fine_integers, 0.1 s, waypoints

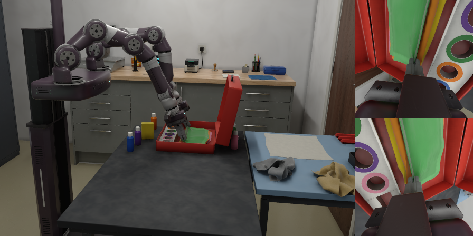R 538 -32 49, 39 -1 -92, 92 -1 39, 4. L 542 165 50, 46 -3 -89, -89 1 -46, 4. Base. Camera 668 -1562 586, -10 96 -28, 99 11 1
53826,-3234,4866,20144,19840,4048,379,54169,16462,5037,-19483,19853,-5014,362,0,0,0

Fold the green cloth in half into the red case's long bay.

53700,-3421,4728,20152,19823,3967,0,54018,16417,4752,-19546,19872,-4918,0,0,-35,-7
